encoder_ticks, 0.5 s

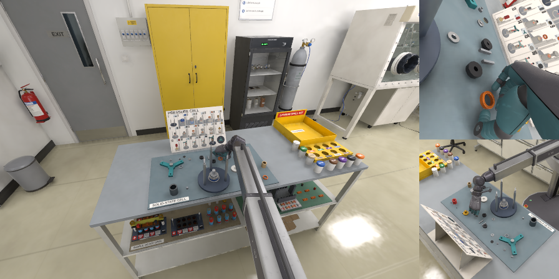R joints -4 86 293 31 -60 -70, 892 146 8, 16 -7 -98, 48 88 2, 20, tips 16 21 105, 17 75 105, 6 36 87, -9 31 78, -18 32 70. Torso joints 609. Base. Camera 43 176 757, 82 4 -57, 5 -100 0
2003,3027,293,2401,1367,1247,20,16,21,105,17,75,105,6,36,87,-9,31,78,-18,32,70,609,0,0,2048

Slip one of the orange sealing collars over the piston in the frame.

2003,3024,293,2402,1369,1245,20,16,20,105,17,75,105,6,36,87,-9,31,77,-18,32,70,609,0,0,2048
